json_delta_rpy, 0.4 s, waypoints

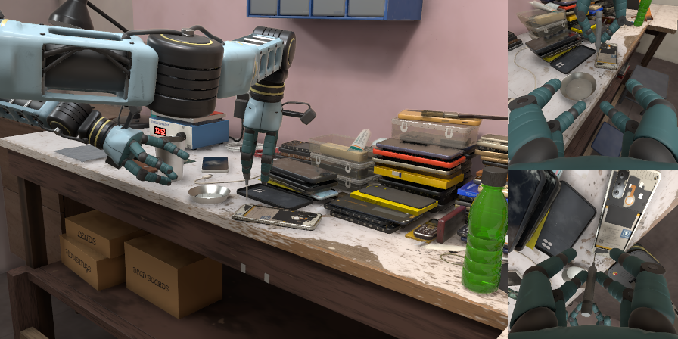R 601 -208 794, 0 15 -99, -79 -61 -9, 44, tips 19 -30 131, 19 30 131, -19 9 129, -19 -14 131. L 514 -62 777, 52 -74 -42, -82 -57 0, 87, tips 19 52 131, 19 -51 131, -19 -18 131, -19 18 131. Camera -100 -897 1070, 68 68 -27, 71 -71 1

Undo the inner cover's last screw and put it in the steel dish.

{"right": {"position": {"x": -12.8, "y": 0.6, "z": 2.1}, "rotation": {"roll": -0.1, "pitch": 0.0, "yaw": -44.1}, "index": {"index_x": 0.0, "index_y": 0.1, "index_z": 0.0}, "middle": {"middle_x": 0.0, "middle_y": -14.5, "middle_z": -6.8}, "ring": {"ring_x": 0.0, "ring_y": 18.3, "ring_z": -8.0}}, "left": {"position": {"x": -0.2, "y": -0.1, "z": 0.0}, "thumb": {"thumb_x": 0.0, "thumb_y": -0.4, "thumb_z": 0.3}, "index": {"index_x": 0.0, "index_y": 0.1, "index_z": 0.0}, "middle": {"middle_x": 0.0, "middle_y": 0.0, "middle_z": -0.6}, "ring": {"ring_x": 0.0, "ring_y": 0.5, "ring_z": -0.7}}}
